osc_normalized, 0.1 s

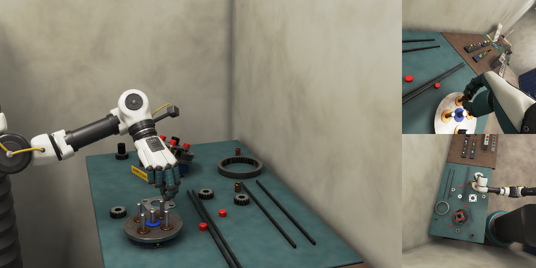R 468 -460 964, 2 -5 -100, 16 -99 5, 10, tips 16 34 124, 23 59 125, 6 59 125, -10 43 56, -22 42 50. Base. Camera 79 -1488 1491, 40 85 -33, 90 -43 -1

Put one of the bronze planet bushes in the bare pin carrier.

[-0.020, -0.028, -0.018, 0.001, 0.010, -0.016, 1.00, 0.000, 0.000, 0.000, 0.000, 0.000, 0.000, 0.000, 0.000, 0.000, 0.000, 0.000, 0.000, 0.000, 0.000, 0.000, 0.000, 0.000, 0.000]
